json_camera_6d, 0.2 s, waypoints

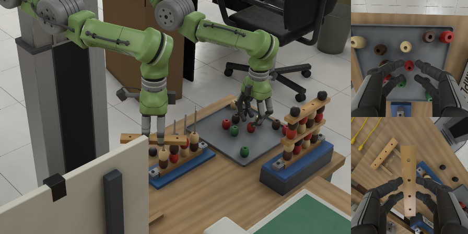R -55 51 1397, -2 83 56, 1 -56 83, 22, tips 18 -19 146, 18 19 146, -18 19 146, -18 -19 146. L 240 4 1711, -3 82 56, 68 43 -59, 22, tips 19 19 146, 18 -19 147, -18 -19 146, -18 19 146. Base. Camera 1019, 3 -82 -57
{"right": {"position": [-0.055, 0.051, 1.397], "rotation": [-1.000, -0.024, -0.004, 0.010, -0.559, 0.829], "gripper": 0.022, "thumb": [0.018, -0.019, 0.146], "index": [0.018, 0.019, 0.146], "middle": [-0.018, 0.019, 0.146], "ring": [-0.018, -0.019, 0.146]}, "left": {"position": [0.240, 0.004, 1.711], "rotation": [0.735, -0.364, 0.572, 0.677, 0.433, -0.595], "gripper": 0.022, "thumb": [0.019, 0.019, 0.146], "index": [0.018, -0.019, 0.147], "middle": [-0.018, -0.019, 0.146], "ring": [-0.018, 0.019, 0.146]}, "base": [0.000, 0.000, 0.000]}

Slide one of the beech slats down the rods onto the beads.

{"right": {"position": [-0.047, 0.026, 1.407], "rotation": [-0.987, 0.062, -0.146, -0.155, -0.558, 0.815], "gripper": 0.007, "thumb": [0.018, -0.004, 0.140], "index": [0.018, -0.003, 0.137], "middle": [-0.018, -0.003, 0.137], "ring": [-0.018, 0.003, 0.137]}, "left": {"position": [0.239, 0.007, 1.712], "rotation": [0.732, -0.371, 0.572, 0.681, 0.430, -0.593], "gripper": 0.022, "thumb": [0.019, 0.019, 0.146], "index": [0.018, -0.019, 0.146], "middle": [-0.018, -0.019, 0.146], "ring": [-0.018, 0.019, 0.146]}, "base": [0.000, 0.000, 0.000]}
